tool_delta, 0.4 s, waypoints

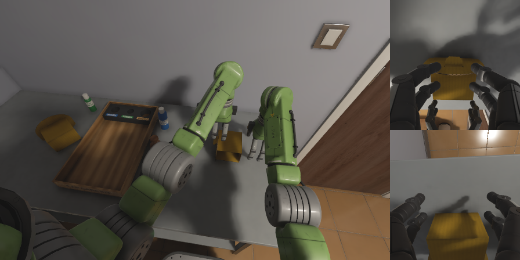R 245 615 435, -3 100 1, -16 0 -99, 101, tips 19 -57 147, 18 60 146, -18 60 146, -18 -59 147. L 96 548 459, 0 100 0, 16 0 99, 47, tips 19 33 147, 18 -31 147, -18 -34 147, -18 34 147. Base. Camera 672, 0 76 65, 100 0 0

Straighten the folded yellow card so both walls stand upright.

R526499406500500500525t500483500i500514500m500514500r500485500 L549500446500500500550t500526500i500472500m500476500r500524500 B500500500
